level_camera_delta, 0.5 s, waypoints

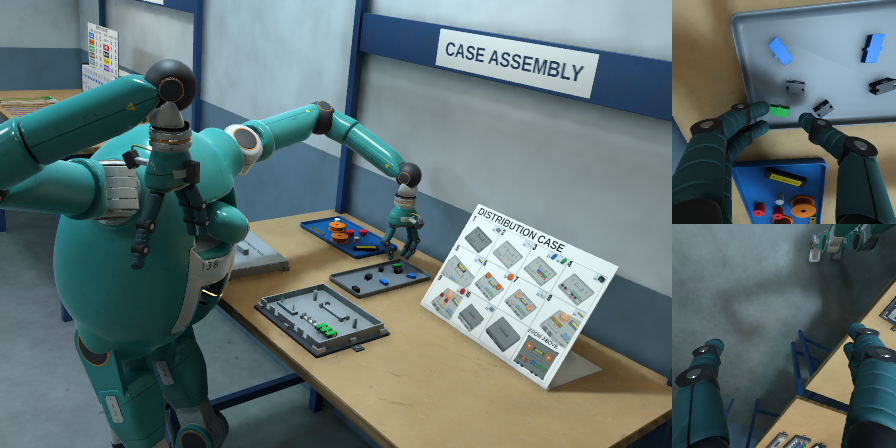R -213 398 943, 1 100 0, 38 0 92, 126, tips 0 -75 146, 12 74 147, -12 74 147. L 249 727 1787, 1 100 1, -87 1 -50, 31, tips 0 24 145, 12 -23 147, -12 -24 147. Base. Camera 780, 3 34 94, 100 -9 0

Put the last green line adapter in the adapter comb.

R500500501500500501500i500500500m500500500 L501503500500544501501t500500500i500500500m500500500 B500500500
